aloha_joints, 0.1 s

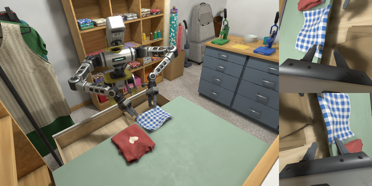R joints 84 32 -92 88 -105 44 -53, 585 -41 804, 47 47 -75, 75 24 62, 60. L joints 102 43 -119 112 -138 42 15, 535 115 801, 66 -28 -70, -75 -24 -62, 58. Torso joints 266. Base. Camera 1349 -228 1523, -78 24 -57, 34 94 -7
[1.774, 0.746, -2.076, 1.962, -2.415, 0.735, 0.263, 0.53, 1.463, 0.565, -1.608, 1.534, -1.840, 0.765, -0.927, 0.54, 0.266, 0.000, 0.000, 0.000]

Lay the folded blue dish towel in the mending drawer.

[1.773, 0.747, -2.080, 1.947, -2.409, 0.722, 0.251, 0.53, 1.461, 0.549, -1.606, 1.507, -1.830, 0.764, -0.941, 0.54, 0.266, 0.000, 0.000, 0.000]
